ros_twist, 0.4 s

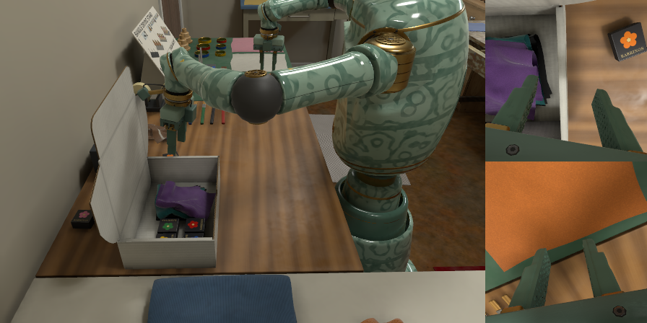R 418 -368 113, 0 -1 -100, -100 1 0, 35. L 566 264 126, 11 4 -99, -3 -100 -4, 57. Base. Camera 224 1051 648, 17 -81 -57, -98 -20 0

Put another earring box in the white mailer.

right_twist: {linear: {x: 0.000, y: 0.000, z: 0.000}, angular: {x: 0.00, y: 0.00, z: 0.00}}
right_gripper: {position: 0.035}
left_twist: {linear: {x: 0.090, y: -0.130, z: -0.008}, angular: {x: -0.04, y: -0.08, z: 0.72}}
left_gripper: {position: 0.060}
cmd_vel: {linear: {x: 0.000, y: 0.000}, angular: {z: 0.000}}
